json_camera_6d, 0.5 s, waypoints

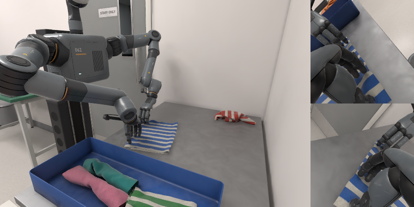R -117 167 838, 1 94 35, 13 -34 93, 45, tips 17 16 123, 26 78 125, 6 78 125, -15 78 121. L -60 98 1035, -1 95 30, 40 -27 87, 46, tips 17 -16 124, 26 -77 125, 6 -78 124, -15 -78 121. Base. Camera 1260, 0 -95 -32
{"right": {"position": [-0.117, 0.167, 0.838], "rotation": [-0.991, -0.038, 0.128, 0.133, -0.344, 0.930], "gripper": 0.045, "thumb": [0.017, 0.016, 0.123], "index": [0.026, 0.078, 0.125], "middle": [0.006, 0.078, 0.125], "ring": [-0.015, 0.078, 0.121]}, "left": {"position": [-0.060, 0.098, 1.035], "rotation": [-0.916, -0.126, 0.381, 0.401, -0.274, 0.874], "gripper": 0.046, "thumb": [0.017, -0.016, 0.124], "index": [0.026, -0.077, 0.125], "middle": [0.006, -0.078, 0.124], "ring": [-0.015, -0.078, 0.121]}, "base": [0.000, 0.000, 0.000]}

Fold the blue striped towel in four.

{"right": {"position": [-0.122, 0.174, 0.842], "rotation": [-0.991, -0.039, 0.128, 0.133, -0.344, 0.929], "gripper": 0.045, "thumb": [0.017, 0.017, 0.124], "index": [0.026, 0.078, 0.125], "middle": [0.006, 0.078, 0.125], "ring": [-0.016, 0.078, 0.121]}, "left": {"position": [-0.068, 0.103, 1.039], "rotation": [-0.916, -0.125, 0.382, 0.402, -0.275, 0.874], "gripper": 0.046, "thumb": [0.017, -0.015, 0.124], "index": [0.026, -0.078, 0.125], "middle": [0.006, -0.078, 0.124], "ring": [-0.016, -0.078, 0.121]}, "base": [0.000, 0.000, 0.000]}
